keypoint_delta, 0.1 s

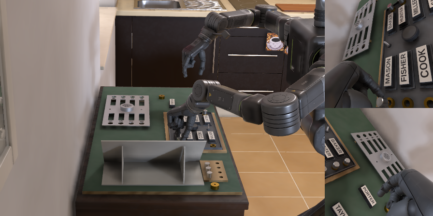R 139 660 2063, 0 100 0, -89 -1 -46, 35, tips 15 12 125, 15 81 126, 6 44 74, -10 40 66, -21 39 59. L 79 750 1639, -15 99 -9, 53 1 -85, 4, tips 15 -34 124, 16 -60 126, 7 -45 62, -10 -42 56, -22 -42 51. Base. Camera 804, 1 37 93, 100 -3 0

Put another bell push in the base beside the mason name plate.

R500500500t500499500i500500500m500500500r500500500l500500500 L502502500494499505499498498t501489497i501511497m500500500r500499499l501501501 B500500500
